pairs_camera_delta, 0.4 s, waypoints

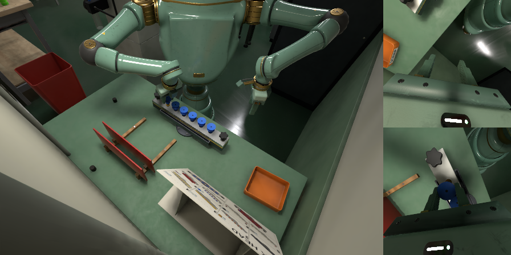R -116 -139 927, -18 39 90, 80 -47 36, 36. L 266 -92 842, -2 58 81, 13 -80 58, 56. Base. Camera 1657, 2 -58 -81

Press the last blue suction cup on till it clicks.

R: position x=-2 y=-1 z=+11 rotation rx=+0.1 ry=+0.0 rz=+0.0 grip=-10 | L: position x=+0 y=+0 z=+0 | base forward=+0 left=+0 turn_left=+0.0
